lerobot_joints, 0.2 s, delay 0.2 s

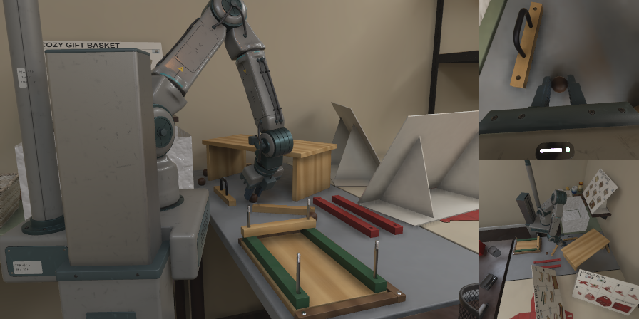R joints 36 41 -32 137 90 59 1, 335 -246 27, 57 26 -78, 52 -85 11, 27. Torso joints 605. Base. Camera -739 -210 350, 98 0 -20, 0 -100 -2
{"j1.pos": 35.6, "j2.pos": 40.8, "j3.pos": -31.8, "j4.pos": 136.6, "j5.pos": 89.6, "j6.pos": 58.9, "j7.pos": 0.5, "grip.pos": 24, "t1.pos": 605.3, "forward.pos": 0.0, "left.pos": 0.0, "turn_left.pos": 0.0}

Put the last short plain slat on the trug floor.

{"j1.pos": 35.4, "j2.pos": 40.6, "j3.pos": -31.8, "j4.pos": 136.6, "j5.pos": 89.6, "j6.pos": 58.8, "j7.pos": 0.8, "grip.pos": 41, "t1.pos": 605.3, "forward.pos": 0.0, "left.pos": 0.0, "turn_left.pos": 0.0}
